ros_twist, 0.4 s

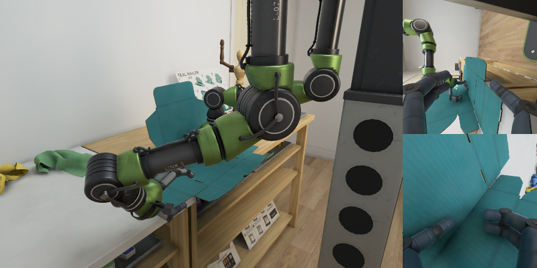R 438 -11 28, 32 59 -74, 34 65 67, 45, tips 0 -33 131, 12 29 130, -12 29 131. L 257 231 68, -10 -97 -21, 2 21 -98, 70, tips 0 44 144, 12 -43 145, -12 -43 145. Base. Camera -169 694 436, 59 -74 -32, -79 -62 -1

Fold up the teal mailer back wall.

right_twist: {linear: {x: -0.037, y: -0.054, z: -0.026}, angular: {x: 0.02, y: 0.00, z: 0.07}}
right_gripper: {position: 0.050}
right_thumb: {thumb_x: 0.000, thumb_y: 0.004, thumb_z: -0.001}
right_index: {index_x: 0.000, index_y: 0.000, index_z: 0.000}
right_middle: {middle_x: 0.000, middle_y: 0.000, middle_z: 0.000}
left_twist: {linear: {x: -0.001, y: -0.001, z: 0.000}, angular: {x: 0.00, y: 0.00, z: 0.00}}
left_gripper: {position: 0.070}
left_thumb: {thumb_x: 0.000, thumb_y: 0.000, thumb_z: 0.000}
left_index: {index_x: 0.000, index_y: 0.000, index_z: 0.000}
left_middle: {middle_x: 0.000, middle_y: 0.000, middle_z: 0.000}
cmd_vel: {linear: {x: 0.000, y: 0.000}, angular: {z: 0.000}}
